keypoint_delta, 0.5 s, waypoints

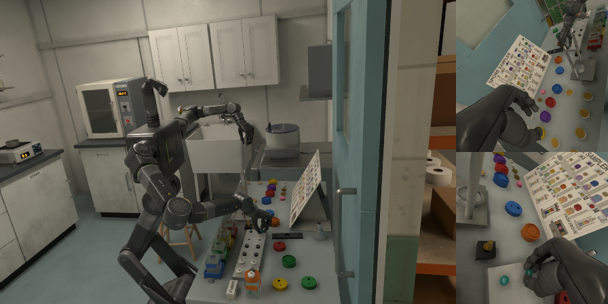R 70 836 1297, 0 100 0, 80 0 60, 8, tips 15 34 124, 24 55 126, 6 58 125, -10 40 64, -21 39 58. L 47 565 1829, 0 100 0, -60 0 80, 27, tips 15 -26 125, 24 -67 125, 6 -68 125, -10 -40 66, -21 -39 60. Base. Camera 867, -3 32 95, 99 10 0

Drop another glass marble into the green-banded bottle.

R495470496507500506494500496t501505499i499496499m500497499r500501495l501502495 L500500500498500504503500496t500500500m500500500r500500500l500500500 B500500500
